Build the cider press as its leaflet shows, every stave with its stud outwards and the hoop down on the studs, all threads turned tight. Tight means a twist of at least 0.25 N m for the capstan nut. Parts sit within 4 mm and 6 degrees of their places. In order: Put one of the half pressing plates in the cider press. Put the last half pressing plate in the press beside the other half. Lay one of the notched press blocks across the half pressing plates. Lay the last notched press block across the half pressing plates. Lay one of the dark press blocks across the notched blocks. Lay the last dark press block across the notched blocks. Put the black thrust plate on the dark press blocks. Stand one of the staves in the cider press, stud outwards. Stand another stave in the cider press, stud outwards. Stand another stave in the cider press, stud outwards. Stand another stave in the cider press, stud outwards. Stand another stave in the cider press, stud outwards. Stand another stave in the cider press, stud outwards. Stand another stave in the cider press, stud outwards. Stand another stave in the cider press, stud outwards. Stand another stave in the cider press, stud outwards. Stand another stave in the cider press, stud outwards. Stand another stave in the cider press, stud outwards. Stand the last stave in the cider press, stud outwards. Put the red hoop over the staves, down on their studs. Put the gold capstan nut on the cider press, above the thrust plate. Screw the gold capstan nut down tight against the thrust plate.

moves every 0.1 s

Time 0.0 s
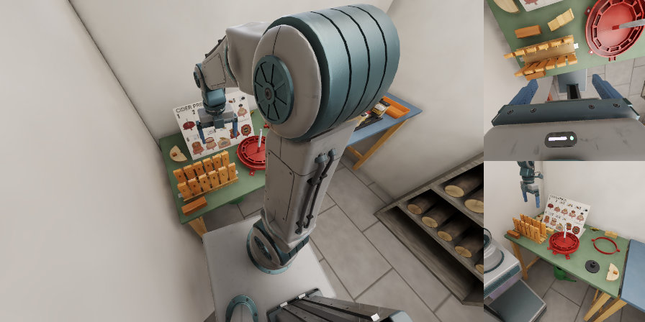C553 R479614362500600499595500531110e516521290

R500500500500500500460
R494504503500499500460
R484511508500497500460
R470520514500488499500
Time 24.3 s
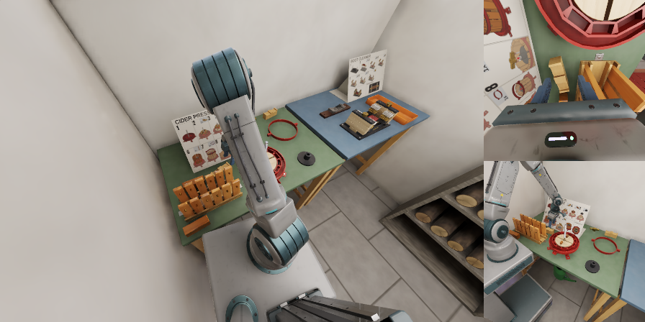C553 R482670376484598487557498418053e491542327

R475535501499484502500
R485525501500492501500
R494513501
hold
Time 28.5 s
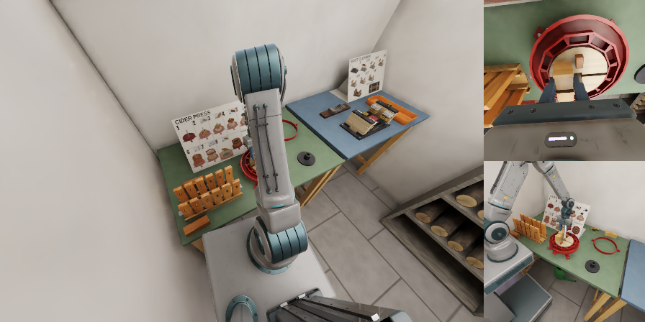C553 R519666381510598481589500546033e508542335

hold
hold
R501504502
R503509503
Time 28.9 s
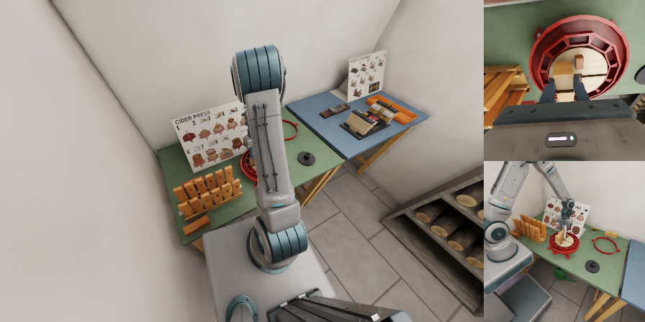C553 R519668382510598480589500546033e508542336

R502511503500500501500
R501509501
R500505500
hold
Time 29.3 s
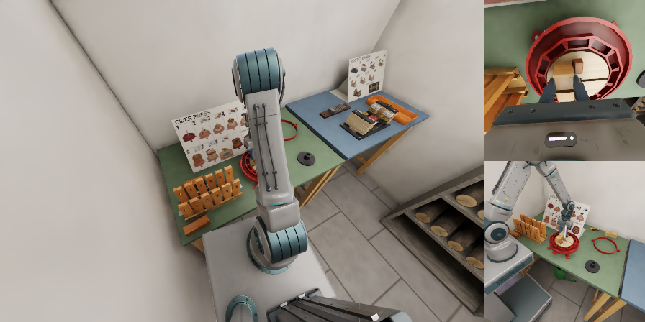C553 R519671382509598480589501546033e508544338

hold
R500500500
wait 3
R500500500500500500510
R500500500500500500508
hold
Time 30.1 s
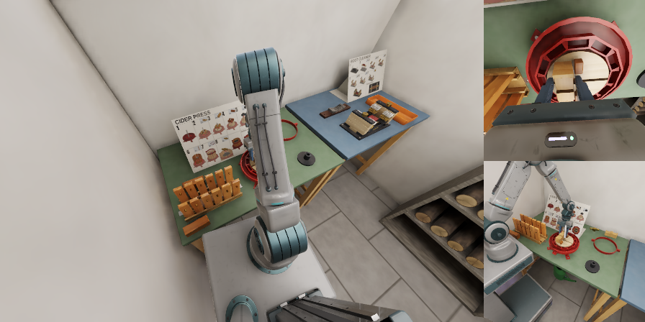C553 R519671382509598480589501546041e508544338

hold
hold
hold
R500488500
R501474500
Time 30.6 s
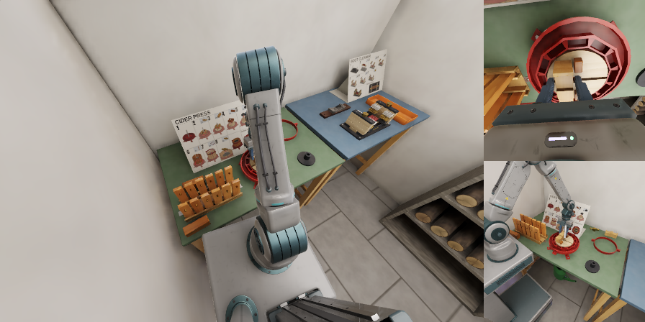C553 R519668382509598481589501546041e508544337

R501456500
R500445499
R499437497
R500438493
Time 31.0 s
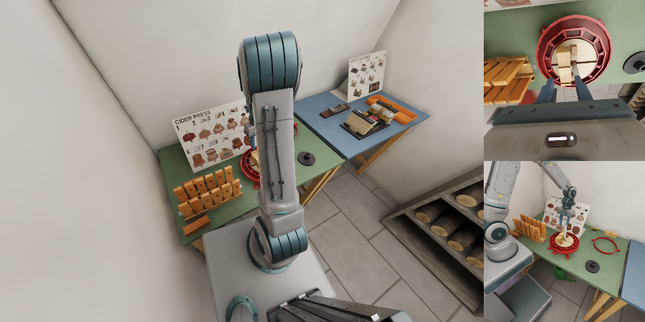C553 R519649382509598481589501546041e511534325

R501450487
R502465478
R502486467
R502504460
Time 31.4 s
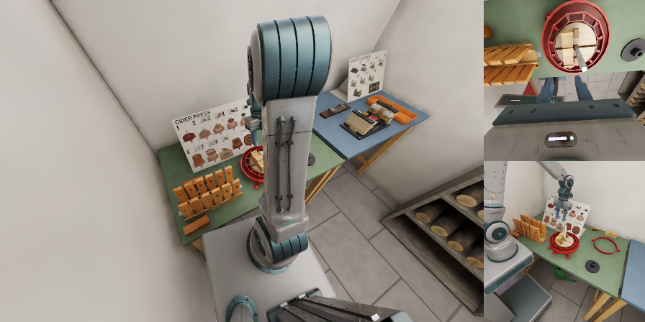C553 R520634371509598481589501546041e515527311

R502525465
R501538476
R501541487
R500534494
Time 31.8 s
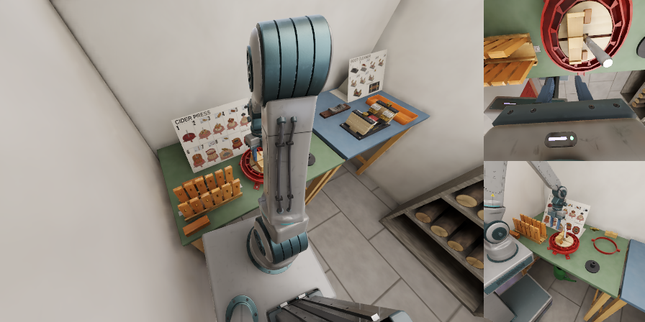C553 R520648362509598480589501546041e515527311

R500519498
R500507500
hold
hold
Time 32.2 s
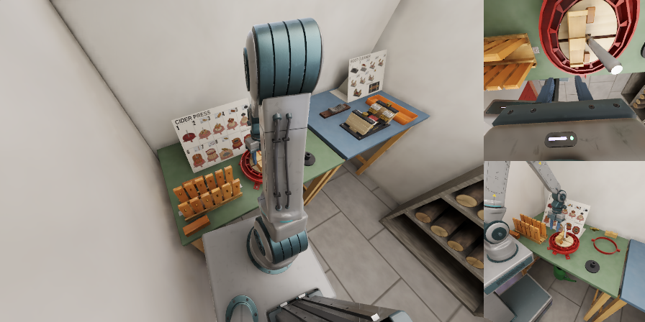C553 R520651362509598480589501546041e513528314

B498500501
B492500505
B482500512
B472499520
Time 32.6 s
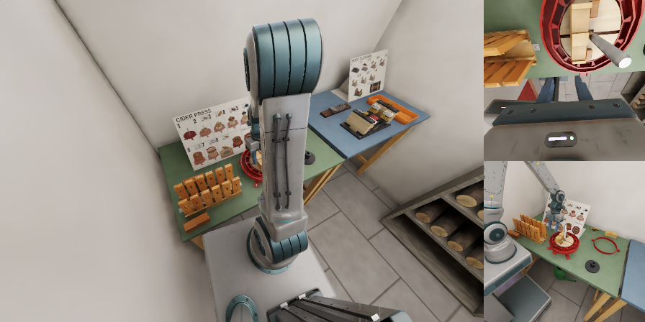C553 R520651362509598480589501546041e513528315

B463499527
B454499531
B447498534
R500499499 B440498539
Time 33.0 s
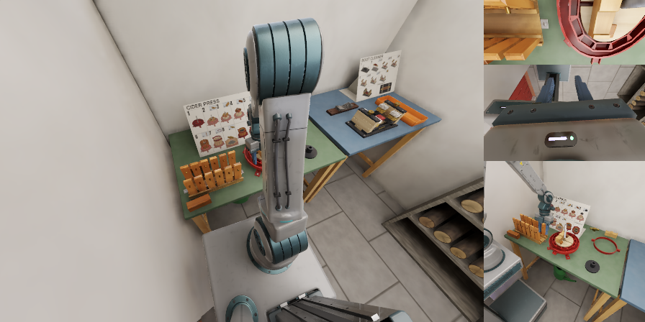C553 R520651362509598480589501546041e513528317

B435497543
B430497544
B427497547
B426497546
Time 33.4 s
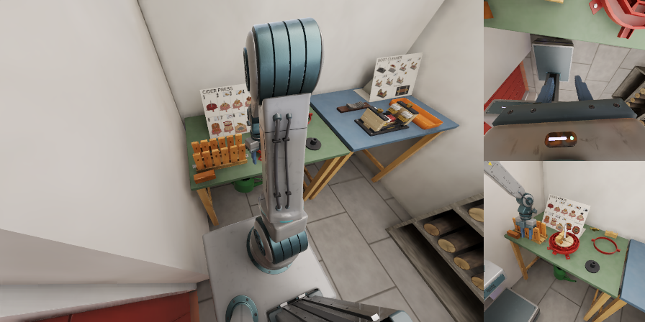C553 R520651362509598480589501546041e513528318

B426496547
B427496548
B429497545
B432497540
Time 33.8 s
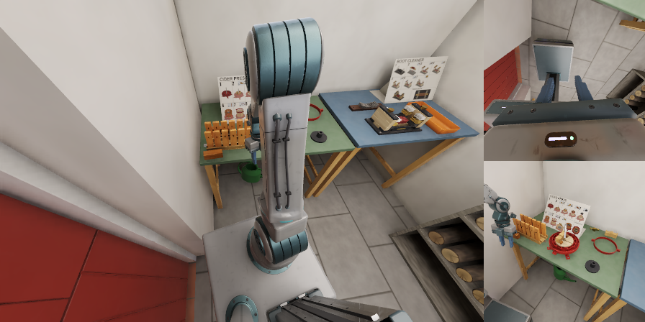C553 R520651362509598481589501546041e513528318

B437497538
B444498536
B451498530
B459499524
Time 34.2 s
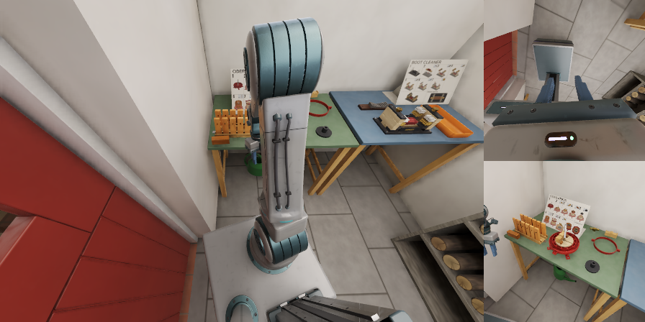C553 R520651362509598481589501546041e513528316

B468499520
B478499513
R501501502 B487499508
B496499501
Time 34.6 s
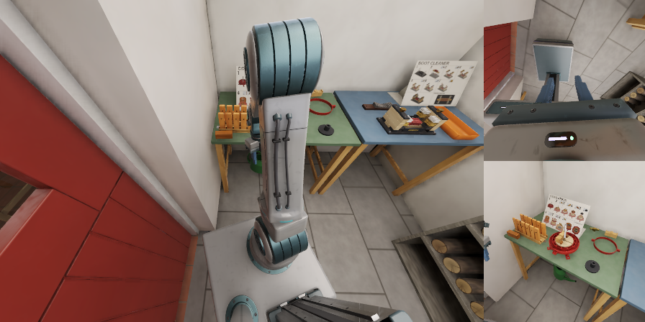C553 R520651362509598481589501546041e513528314

B503499493
B508499485
B511499476
R500500500500501500500 B515499467
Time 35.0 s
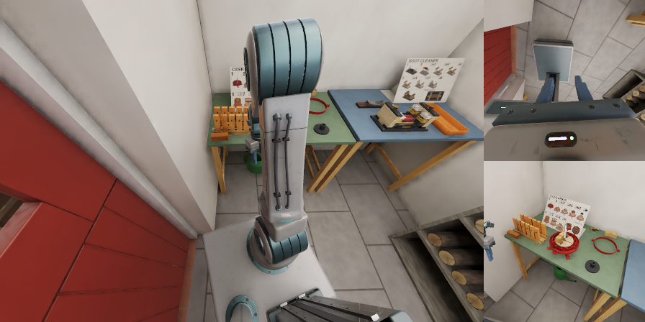C553 R520651362509598481589501546041e514528314

B518499459
R501500500 B522499451
R501500500 B525498445
B528498437
